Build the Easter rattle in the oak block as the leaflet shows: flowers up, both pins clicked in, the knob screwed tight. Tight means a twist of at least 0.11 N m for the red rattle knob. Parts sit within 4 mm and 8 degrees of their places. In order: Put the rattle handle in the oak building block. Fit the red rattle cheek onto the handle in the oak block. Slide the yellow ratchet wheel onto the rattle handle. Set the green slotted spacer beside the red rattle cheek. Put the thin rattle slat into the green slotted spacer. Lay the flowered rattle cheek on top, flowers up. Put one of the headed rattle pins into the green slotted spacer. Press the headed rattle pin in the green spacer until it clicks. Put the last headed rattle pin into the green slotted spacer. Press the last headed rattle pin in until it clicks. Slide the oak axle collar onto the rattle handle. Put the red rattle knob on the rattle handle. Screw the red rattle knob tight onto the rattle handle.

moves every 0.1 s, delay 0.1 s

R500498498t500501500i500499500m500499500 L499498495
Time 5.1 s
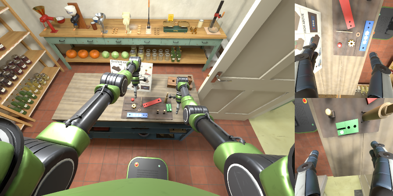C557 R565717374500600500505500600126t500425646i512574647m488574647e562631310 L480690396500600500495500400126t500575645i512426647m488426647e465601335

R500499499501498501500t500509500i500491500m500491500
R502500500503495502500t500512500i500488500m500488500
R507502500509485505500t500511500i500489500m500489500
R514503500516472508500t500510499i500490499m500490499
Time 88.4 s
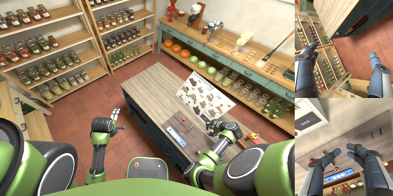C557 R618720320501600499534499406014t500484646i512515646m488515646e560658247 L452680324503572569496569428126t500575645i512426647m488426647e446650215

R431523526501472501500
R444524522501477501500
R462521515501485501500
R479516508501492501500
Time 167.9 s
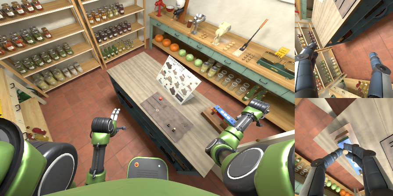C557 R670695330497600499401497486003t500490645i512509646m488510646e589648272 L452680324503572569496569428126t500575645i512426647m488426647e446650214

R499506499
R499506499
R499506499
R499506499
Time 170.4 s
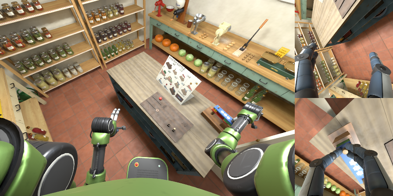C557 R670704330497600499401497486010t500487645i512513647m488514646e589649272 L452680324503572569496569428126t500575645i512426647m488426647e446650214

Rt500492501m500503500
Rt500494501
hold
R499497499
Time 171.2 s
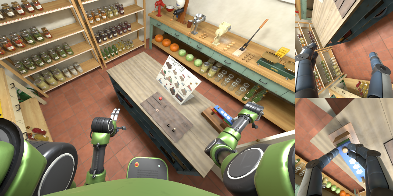C557 R669702330497600499401497486022t500479646i512518647m488518647e588649272 L452680324503572569496569428126t500575645i512426647m488426647e446650214

R483491498501500497500i500501500m500501500
R482498498
R486504498
R493508498
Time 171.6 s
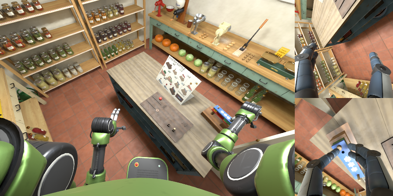C557 R665700330500600500401500486020t500481645i512518646m488518646e585651269 L452680324503572569496569428126t500575645i512426647m488426647e446650214

R497510499
R498511499
R498512498
R498512498500500501500
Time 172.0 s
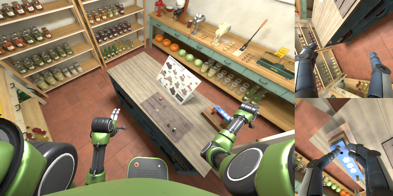C557 R665701330501600500401501486018t500482644i512518646m488518646e584651269 L452680324503572569496570428126t500575645i512426647m488426647e447650215

hold
Rt500497502
hold
Rt500496503
Rt500495503
hold
Rt500494503
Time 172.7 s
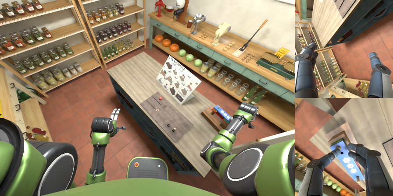C557 R665702330502600501401502486018t500483644i512518646m488518646e584651269 L452680324504572569496570428126t500575645i512426647m488426647e447650215

hold
R498509498t500494503
R498506498t500494503
R497497498t500494503
R495488499499499502500
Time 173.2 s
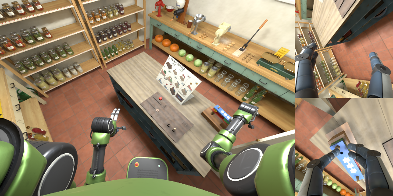C557 R665701330502600501401502486020t500481645i512518646m488518646e584651269 L452680324504572569496570428126t500575645i512426647m488426647e447650215

R484484499500495502500
R470484499500491501500t500501500
R449494497500486501500t500503498
R433504497500482500500t500504498
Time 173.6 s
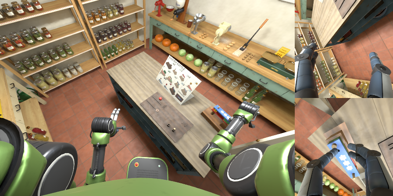C557 R660698329500600500402500482024t500477648i512518646m488518646e580652266 L452680324503572569496569428126t500575645i512426647m488426647e446650214

R424512497500479500500
R421515497500477500500
R420517497500477501500
R420518497500477501500
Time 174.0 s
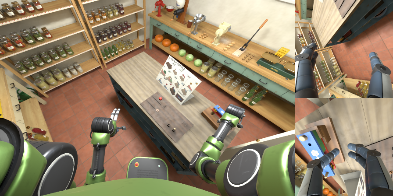C557 R638700329501600500408501461020t500480646i512518646m488518646e567657256 L452680324503572569496569428126t500575645i512426647m488426647e447650215

R420518498500477501500
R420518498501477501500
R419517497501477501500
R419517497501477501500
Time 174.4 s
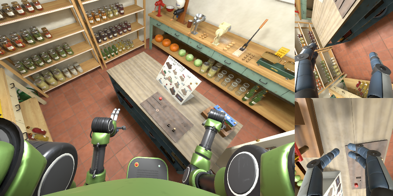C557 R612706329501600500421500438020t500480646i512518646m488518646e557657242 L452680324503572569496569428126t500575645i512426647m488426647e446650215

R420517497500477501500
R420518497500477501500
R421518498500477501500
R424519498500478501500
